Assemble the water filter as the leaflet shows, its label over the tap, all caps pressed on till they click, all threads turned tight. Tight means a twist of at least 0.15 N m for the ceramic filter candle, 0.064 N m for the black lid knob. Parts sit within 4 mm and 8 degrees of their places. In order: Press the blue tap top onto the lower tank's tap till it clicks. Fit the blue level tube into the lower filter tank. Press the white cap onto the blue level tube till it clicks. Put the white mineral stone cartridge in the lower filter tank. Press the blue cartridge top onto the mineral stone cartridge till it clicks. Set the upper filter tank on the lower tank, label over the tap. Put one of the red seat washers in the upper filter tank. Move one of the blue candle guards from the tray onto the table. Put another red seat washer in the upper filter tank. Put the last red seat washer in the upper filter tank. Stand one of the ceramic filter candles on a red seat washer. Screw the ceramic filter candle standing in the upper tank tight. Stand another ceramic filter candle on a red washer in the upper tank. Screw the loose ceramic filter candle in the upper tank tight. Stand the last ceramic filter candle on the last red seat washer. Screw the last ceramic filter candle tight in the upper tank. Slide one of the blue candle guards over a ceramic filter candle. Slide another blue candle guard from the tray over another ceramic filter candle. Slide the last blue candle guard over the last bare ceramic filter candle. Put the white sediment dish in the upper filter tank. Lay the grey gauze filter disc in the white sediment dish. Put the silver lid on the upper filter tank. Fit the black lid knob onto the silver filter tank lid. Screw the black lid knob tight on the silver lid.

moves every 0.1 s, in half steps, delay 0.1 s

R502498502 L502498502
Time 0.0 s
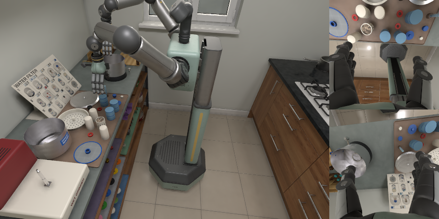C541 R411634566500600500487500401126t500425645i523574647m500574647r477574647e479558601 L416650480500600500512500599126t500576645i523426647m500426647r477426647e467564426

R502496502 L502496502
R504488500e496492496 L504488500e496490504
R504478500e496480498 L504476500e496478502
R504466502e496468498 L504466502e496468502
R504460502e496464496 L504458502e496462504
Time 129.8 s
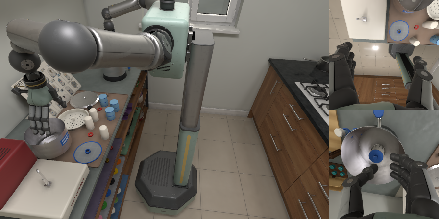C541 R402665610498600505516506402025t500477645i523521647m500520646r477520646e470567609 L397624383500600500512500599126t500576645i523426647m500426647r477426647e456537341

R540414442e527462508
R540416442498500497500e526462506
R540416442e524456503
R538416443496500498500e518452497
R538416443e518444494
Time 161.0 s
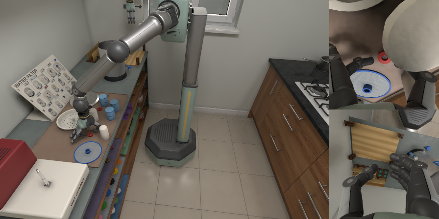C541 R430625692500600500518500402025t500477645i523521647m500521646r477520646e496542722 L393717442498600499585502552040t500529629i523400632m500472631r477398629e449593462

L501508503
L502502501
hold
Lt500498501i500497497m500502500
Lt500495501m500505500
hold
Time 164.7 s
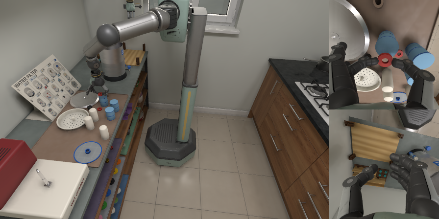C541 R430625692500600501518501402025t500477645i523521647m500521646r477520646e496542722 L394694517497600500596503471026t500524629i523417643m500481631r477414642e438577469

L505516612502538501500
L505528594500532500500
L503548551500518500500
L502558515
L503538497
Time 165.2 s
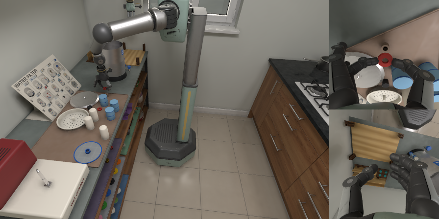C541 R430625693500600500518500402025t500477645i523521647m500521646r477520646e496542722 L395702541498600501584502446026t500524629i523417643m500481631r477414642e427582488

L501512496
hold
L503498499
hold
hold
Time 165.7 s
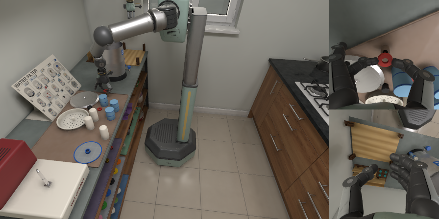C541 R430625693500600500518500402025t500477645i523521647m500521646r477520646e496542722 L395706541497600501584503446026t500524629i523417643m500481631r477414642e427586490

L502498494
hold
hold
hold
L503500499
L503504499
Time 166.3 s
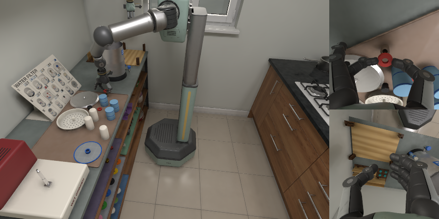C541 R430625693500600500518500402025t500477645i523521647m500521646r477520646e496542722 L395706540497600501584503446026t500524629i523417643m500481631r477414642e427586489

L502512501
L504522501499500497500e493510523
L503528503
L501522503
L503514499
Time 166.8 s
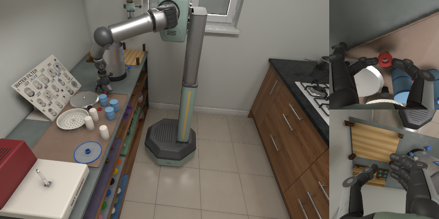C541 R430625693500600500518500402025t500477645i523521647m500521646r477520646e496542722 L395710541499600501584502446026t500524629i523417643m500481631r477414642e426588493

L503504499
L503500499
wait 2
Lt500497499m500504498
Lt500499500m500502500
Lt500501500m500499500
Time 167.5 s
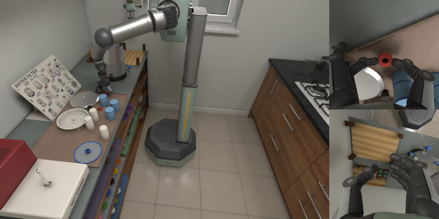C541 R430625693500600500518500402025t500477645i523521647m500521646r477520646e496542722 L395712541499600501584502446026t500524629i523417643m500481631r477414642e426589493

hold
Lt500501500
Lt500501500m500499500
Lt500504500m500497500
Lt500507499i500493496m500491499r500495496
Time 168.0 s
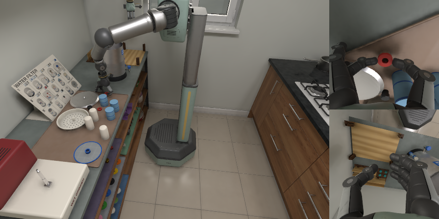C541 R430625693500600500518500402025t500477645i523521647m500521646r477520646e496542722 L395712541499600501584502446029t500526629i523417643m500479631r477414642e426589493

Lt500506500i500488493r500490493
Lt500502500i500485490m500495500r500489492
Li500488491m500498500r500489492
Li500491493r500492494
L503496499r500494495
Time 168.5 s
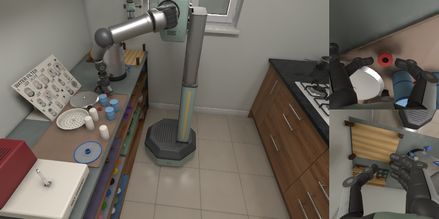C541 R430625693500600500518500402025t500477645i523521647m500521646r477520646e496542722 L395712541499600501584502446042t500531629i523404634m500472631r477403634e426589493

L503486499i500497497
L503468499i500499499
L501442498
L501420498r500498498
L503408499e500442481
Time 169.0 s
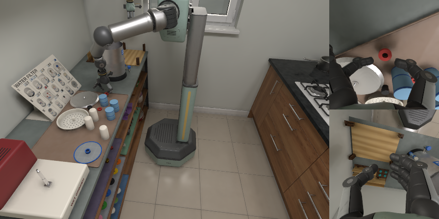C541 R430625693500600500518500402025t500477645i523521647m500521646r477520646e496542722 L395705541498600501584502446041t500530629i523398629m500471631r477399631e426585490

L503402499
L503400499r500497497
L503400499
L501402498
L503400499e506444494
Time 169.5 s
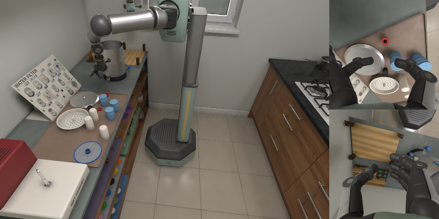C541 R430625693500600500518500402025t500477645i523521647m500521646r477520646e496542722 L395679541498600501584502446041t500530629i523397629m500471631r477399631e428570483

L503400499e508442496
L503404499e507438504
L503404499e511428505
L503410499e512430508
L503436499e509446511
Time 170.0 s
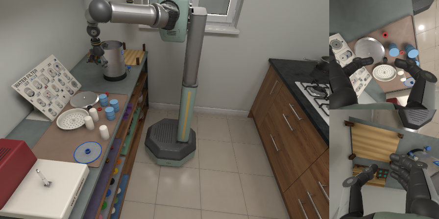C541 R430625693500600500518500402025t500477645i523521647m500521646r477520646e496542722 L395652541498600501584502446041t500530629i523397629m500471631r477399631e432552481

L501458498
L501480498
hold
L503500499
hold
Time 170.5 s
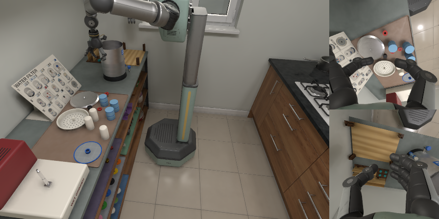C541 R430625693500600500518500402025t500477645i523521647m500521646r477520646e496542722 L395642541499600501584502446041t500530629i523397629m500471631r477399631e434544481

hold
hold
hold
L504500499
hold
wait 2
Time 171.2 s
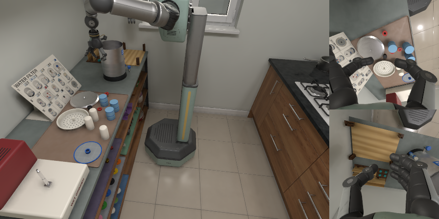C541 R430625693500600500518500402025t500477645i523521647m500521646r477520646e496542722 L396642541499600501584501446041t500530629i523397629m500471631r477399631e434544481

Lt500502502i500501501m500498502r500498498
Lt500510509i500508506m500489510r500505504
Lt500525516i500518512m500472516r500515510
Lt500537515i500525515m500466514r500522513
Lt500535508i500521512m500471507r500516509
Lr500508503
Lt500512498m500490499r500500499
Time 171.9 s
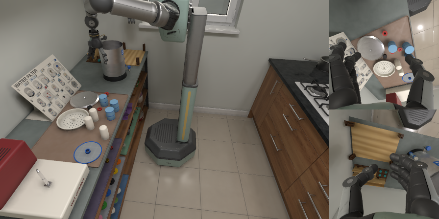C541 R430625693500600500518500402025t500477645i523521647m500521646r477520646e496542722 L396642541499600501584501446110t500563647i523420644m500437647r477422647e434544481

Lm500494499
Lr500496497
Lr500495497 B500501496
Lr500495497 B499504483
B498508467
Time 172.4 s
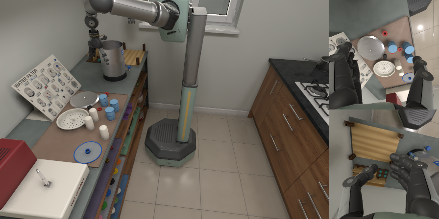C541 R431625693500600500517500402025t500477645i523521647m500521646r477520646e496542722 L395642541499600501584501445126t500575645i523426647m500426646r477428649e433544482

B497512452
B497515441
L503498496 B497517435
B497516436
B497515441
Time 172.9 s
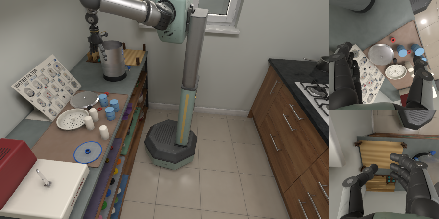C541 R454625702500600500499500400025t500477645i523521647m500521646r477520646e524542718 L391642560499600501572501431126t500576645i523426647m500426646r477428649e417544494

B498512451
B499508465
B499504484
hold
hold
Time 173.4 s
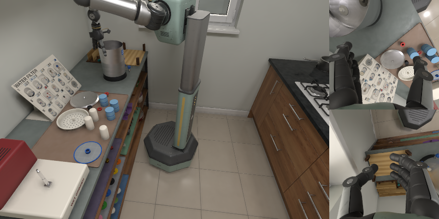C541 R474625707500600500483500401025t500477645i523521647m500521646r477520646e545542712 L389642576499600501560501420126t500576645i523426647m500426646r477428649e405545507

L502502494t500499500i500501500m500501500r500499497 B500500500
L504508492500498500500t500495500i500505500m500505500r500503497
L505518486500496500500t500492500i500508500m500508500r500507498
L505526482500494502500t500490500i500510500m500510500r500508498
L505534476500492502500t500489500i500510500m500510500r500509499
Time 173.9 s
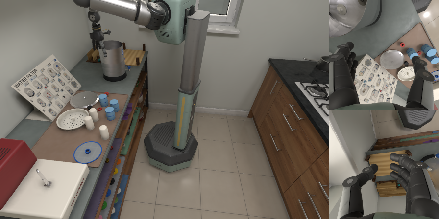C541 R474625707500600500483500401025t500477645i523521647m500521646r477520646e545542711 L390644575499600501561501421123t500571645i523431647m500431647r477432648e404546506

L505538474500492500500t500491500i500510500m500511500r500510500
L507540474498492500500t500493500i500511500m500511500r500510500
L507540474498492500500t500494500i500511500m500511500r500511500
L507542474500492500500t500494500i500511500m500511500r500511500
L507540474500492502500t500493500i500511500m500512500r500511500e499518488
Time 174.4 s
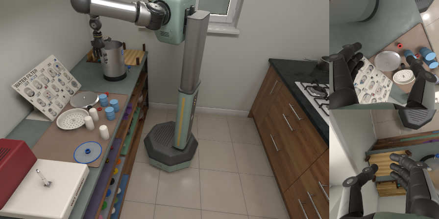C541 R474625707500600500483500401025t500477645i523521647m500521646r477520646e545542711 L391655569499600500567501426095t500559645i523447647m500447647r477447647e404552503

L507540474500492502500t500492500i500511500m500512500r500511500
L507538474500492500500t500491500i500511500m500512500r500512500
L507540474500492500500t500491500i500512500m500512500r500512500
L505540476500492502500t500490500i500512500m500511500r500512500
L507540474498492502500t500490500i500505500m500505500r500505500
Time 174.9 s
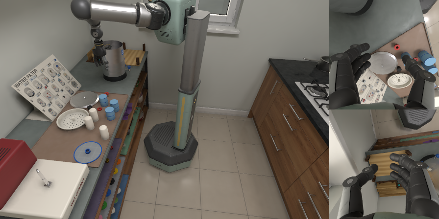C541 R474625707500600500483500401025t500477645i523521647m500521646r477520646e545542711 L392666562498600499573501431068t500549646i523463647m500464647r477463647e404558499

L507540474498492500500t500490500i500505500m500505500r500505500e501540484
L507540474500492500500t500490500i500504500e503542482
L507540474500490500500t500489500e501528490
L505538474500492502500t500496499i500503499m500503499r500503499
L507542474500492502500t500486496i500508498m500508498r500509498
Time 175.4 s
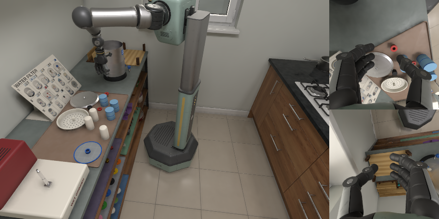C541 R474624707500600500483500401025t500477645i523521647m500521646r477520646e545542711 L393678555498600498578500438047t500536646i523471647m500472647r477471647e404566494

L509540474498492500500t500497500i500500499m500499500r500501500
L507538476498492500500t500495499i500501500m500501500r500501500e503528490
L505540476500492502500t500502501i500496501m500496501r500496501e507536484
L507538476500492502500e507532486
L507538474500492500500
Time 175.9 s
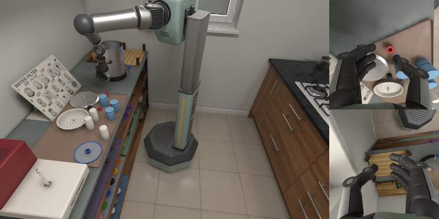C541 R474625707500600500483500401025t500477645i523521647m500521646r477520646e545542711 L395690548497600497583500444037t500528644i523474646m500474646r477474646e406574491

L507540474500492500500
L507536478500492502500
L505530480498494502500
L503520486500496500500
L504512492500498500500
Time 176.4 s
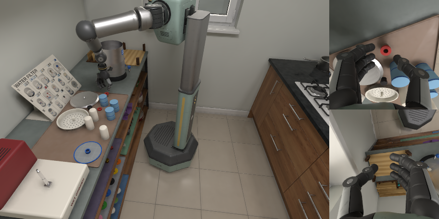C541 R474625707500600500483500401025t500477645i523521647m500521646r477520646e545542711 L396700542497600496587500450040t500530645i523472647m500472646r477472647e407580489

L504504496500498500500
L502500498
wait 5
L500498500
hold
hold
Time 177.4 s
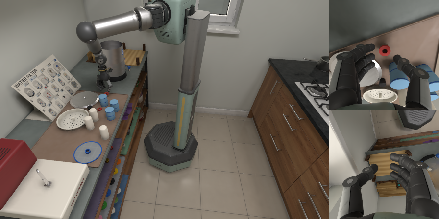C541 R474625707500600500483500401025t500477645i523521647m500521646r477520646e545542711 L396701541497600496587500451040t500530645i523472647m500472646r477472647e408581488

hold
L504516496
L504534494
L504536494
L502528496
L502518498
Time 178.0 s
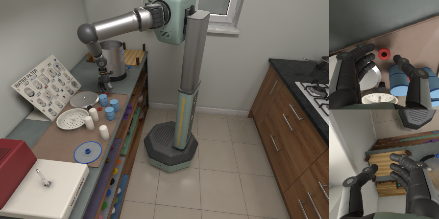C541 R474625707500600500483500401025t500477645i523521647m500521646r477520646e545542711 L396707541498600495587500452040t500530645i523472647m500472646r477472647e407584490

L502510500
L502504500
hold
hold
Lt500499500i500502500m500502500r500502500
Lt500495500i500505500m500505500r500505500
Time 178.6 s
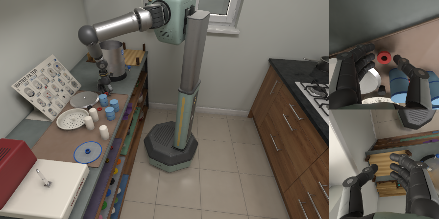C541 R474625707500600500483500401025t500477645i523521647m500521646r477520646e545542711 L396710541497600496587500451040t500530645i523472647m500472646r477472647e407586490

Lr500505500
Li500505500m500505500r500505500
Lt500496500i500504500m500504500r500504500
Lt500493498i500504499m500504499r500504499
Lt500481493i500509497m500510497r500510497
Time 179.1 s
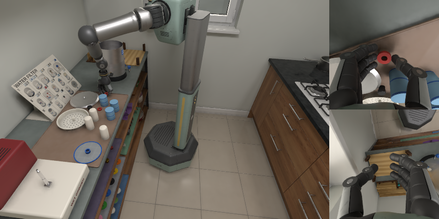C541 R474625707500600500483500401025t500477645i523521647m500521646r477520646e545542711 L396710541497600496587500451030t500525645i523478647m500478647r477479647e407586490

Lt500473488i500514495m500515495r500514495
Lt500479491i500510496m500515495r500510496
Lt500486495i500505499m500516496r500505499
Lt500496500i500499502m500517496r500499502
Lt500500501i500496502m500515496r500496502
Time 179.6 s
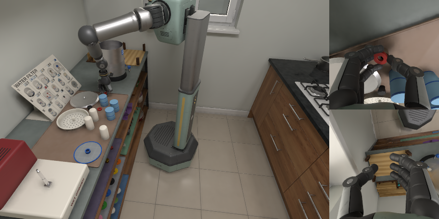C541 R474625707500600500483500401025t500477645i523521647m500521646r477520646e545542711 L396710541497600496587500451025t500514641i523490643m500472648r477491643e407586490

Lt500501501i500495502m500513497r500494502
L502496498t500502501i500494502m500510498r500494502
L502486498t500502501r500495502
L500470498i500496501m500507498e498480496
L500444500t500501500r500498501e499468488
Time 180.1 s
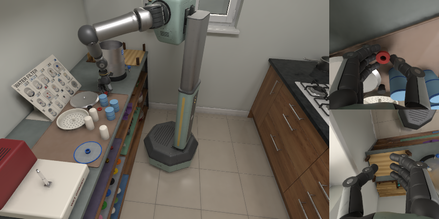C541 R474625707500600500483500401025t500477645i523521647m500521646r477520646e545542711 L396708541497600496587500451027t500521645i523484646m500477647r477484646e408585490

L502418500m500505499e503458480
L502396498m500504499r500498500e507448474
L502380498i500499501e510440467
L504376498
L502374500
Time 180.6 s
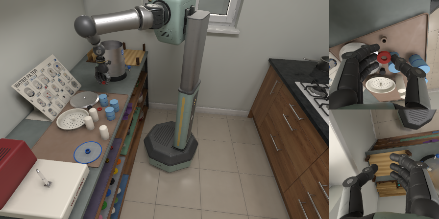C541 R474624707500600500483500401025t500477645i523521647m500521646r477520646e545542711 L396682540497600496587501451028t500523645i523481646m500478647r477482646e410573482

L502378500
L500382504498502498500e508442496
L499390518498508498500e501420514
L498406532498514500500e496418530
L493422552500524500500m500502500e489424555
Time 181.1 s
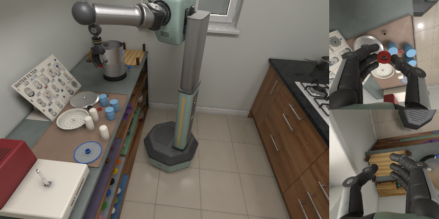C541 R474625706500600500483500401025t500477645i523521647m500521646r477520646e545542711 L396650543497600496585501448027t500523645i523481647m500479647r477481646e413557478

L491444569500532498500e481438569
L488464589498540498500e473456590
L485482603500546500500e471470602
L484492615500552500500
L482496619500556500500t500499500
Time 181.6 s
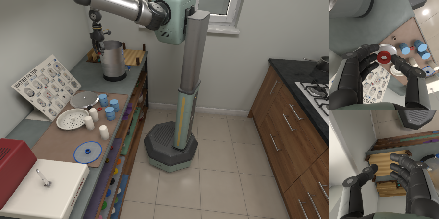C541 R474625707500600500483500401025t500477645i523521647m500521646r477520646e545542711 L392639566496600497561500421028t500523645i523481647m500478647r477481646e408541498

L482500623502556500500
L484500619502554500500
L484498621502556500500e504496620
L484500619502556502500e510504618
L484512609502552502500e512518610
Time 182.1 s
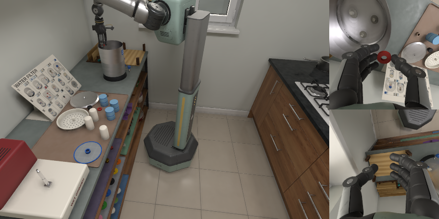C541 R474625707500600500483500401025t500477645i523521647m500521646r477520646e545542711 L387640601496600499512500401028t500524645i523481647m500478647r477481646e405540530

L487530591502544500500
L489556563502530500500
L494580534500518502500
L497592512500508502500
L500590500
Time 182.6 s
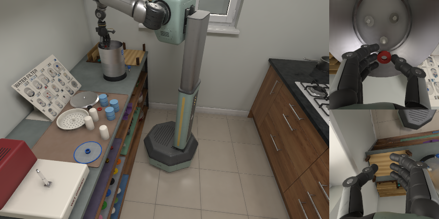C541 R474625707500600500483500401025t500477645i523521647m500521646r477520646e545542711 L384654621495600500481499402028t500524645i523481647m500478647r477481646e408549553

L502566494
L502540494
L502514498
hold
L502498496
